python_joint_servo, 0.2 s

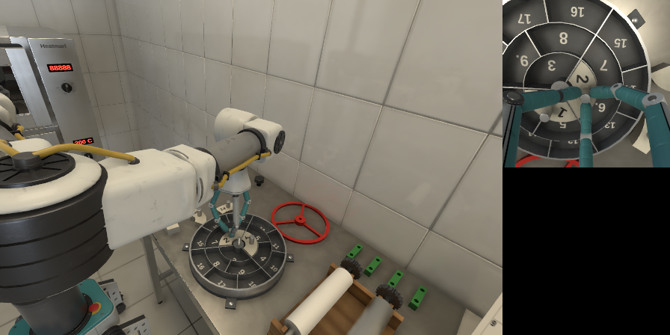R joints 76 96 -80 103 -90 84 136, 369 -510 61, -1 1 -100, 61 79 0, 13, tips 0 -14 199, 11 6 199, -11 6 199. Torso joints 368. Base. Camera 6 -819 543, 70 50 -51, 61 -79 7
arm.servo_j([1.320, 1.670, -1.397, 1.805, -1.565, 1.470, 2.368])
arm.gripper.move(0.013)
arm.move_thumb(0.000, -0.014, 0.199)
arm.move_index(0.011, 0.006, 0.199)
arm.move_middle(-0.011, 0.006, 0.199)
torso.move(0.368)
base.move(0.000, 0.000, 0.000)

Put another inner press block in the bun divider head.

arm.servo_j([1.346, 1.670, -1.347, 1.817, -1.550, 1.545, 2.302])
arm.gripper.move(0.016)
arm.move_thumb(0.000, -0.015, 0.199)
arm.move_index(0.012, 0.007, 0.199)
arm.move_middle(-0.013, 0.007, 0.199)
